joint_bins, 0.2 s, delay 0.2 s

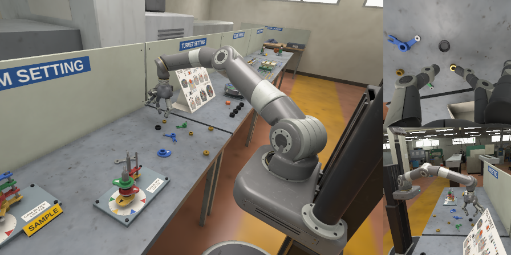R joints 29 66 31 49 -55 85 -20, 769 -217 940, 0 0 -100, 99 -17 0, 35, tips 0 -30 176, 30 125 157, 0 28 178, -30 125 157. Torso joints 796. Base. Camera 37 608 1482, 47 -73 -50, -81 -58 9

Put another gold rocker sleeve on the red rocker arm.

125 138 126 111 127 133 120 59 128 128 128 128 128 128 128 128 128 128 128 128 128 128 128 128
